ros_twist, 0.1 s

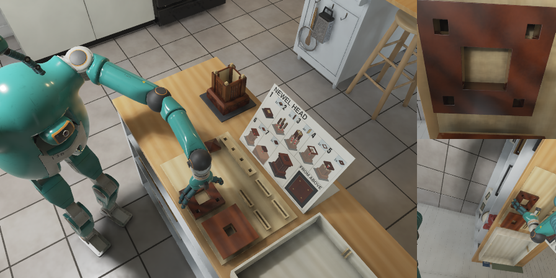R 209 -54 566, 26 0 -96, 0 100 0, 126, tips 0 -75 146, 12 74 147, -12 74 147. L 639 181 47, 0 0 -100, 40 92 0, 126, tips 0 87 138, 12 -85 140, -12 -87 139. Base. Camera 1005 -289 1194, -35 49 -80, 82 57 0

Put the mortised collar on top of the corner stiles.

right_twist: {linear: {x: 0.000, y: 0.000, z: 0.000}, angular: {x: 0.00, y: 0.00, z: 0.00}}
right_gripper: {position: 0.126}
right_thumb: {thumb_x: 0.000, thumb_y: 0.000, thumb_z: 0.000}
right_index: {index_x: 0.000, index_y: 0.000, index_z: 0.000}
right_middle: {middle_x: 0.000, middle_y: 0.000, middle_z: 0.000}
left_twist: {linear: {x: 0.005, y: -0.002, z: -0.050}, angular: {x: 0.00, y: 0.00, z: 0.00}}
left_gripper: {position: 0.126}
left_thumb: {thumb_x: 0.000, thumb_y: -0.002, thumb_z: 0.010}
left_index: {index_x: 0.000, index_y: 0.026, index_z: 0.015}
left_middle: {middle_x: 0.000, middle_y: 0.024, middle_z: 0.018}
cmd_vel: {linear: {x: 0.000, y: 0.000}, angular: {z: 0.00}}
